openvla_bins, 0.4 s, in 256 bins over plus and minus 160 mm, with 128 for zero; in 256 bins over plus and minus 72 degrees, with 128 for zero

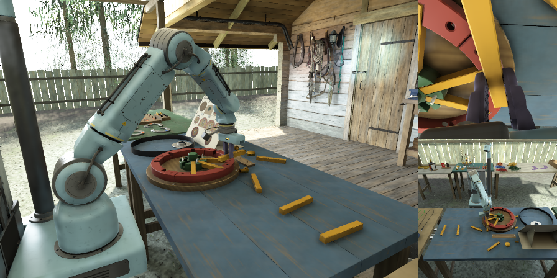R 71 58 991, 3 97 25, 66 17 -73, 17. Base. Camera 413, -3 -97 -25

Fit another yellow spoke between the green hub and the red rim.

83 104 190 128 121 126 0 128 128 128
